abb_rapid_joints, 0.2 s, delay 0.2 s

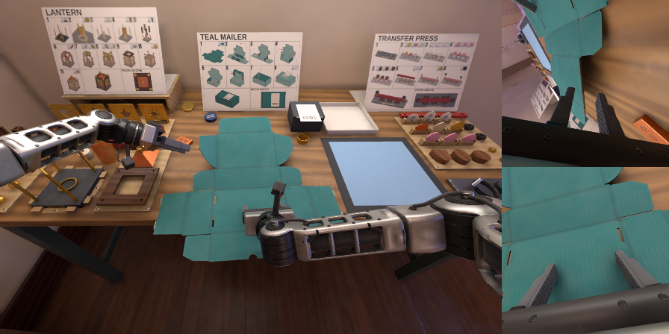R joints 54 22 -104 109 0 -81 98, 415 -16 838, 73 10 -67, 13 -99 0, 88. L joints 64 46 -82 56 143 -59 139, 566 232 912, 23 -80 -55, 47 59 -66, 33. Torso joints 465. Base. Head 3 48. Camera 117 4 1337, 67 3 -74, 5 -100 0
T_ROB_R: MoveAbsJ [54.1,22.1,-103.6,109.3,0.1,-80.7,97.5], vmax, fine, tool0;
T_ROB_R: g_MoveTo 87.5;
T_ROB_L: MoveAbsJ [63.9,46.3,-82.1,55.5,143.1,-58.7,138.6], vmax, fine, tool0;
T_ROB_L: g_MoveTo 33.0;
Set_torso [465.1];
Set_base [0.0,0.0,0.0];
Set_head [3.0,48.0];

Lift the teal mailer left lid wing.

T_ROB_R: MoveAbsJ [53.6,22.3,-103.7,108.0,1.5,-79.0,97.5], vmax, fine, tool0;
T_ROB_L: MoveAbsJ [61.5,45.1,-80.5,53.8,148.4,-55.2,153.2], vmax, fine, tool0;
Set_head [3.1,47.9];
